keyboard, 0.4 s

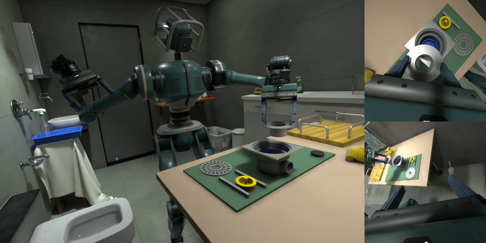R -301 17 611, 67 62 -39, -67 30 -68, 110. L 323 152 611, -23 90 -38, -85 0 52, 78. Base. Camera 322, -2 20 98, 99 10 0

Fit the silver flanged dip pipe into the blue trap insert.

L> a38 f7 s40 q10 x6
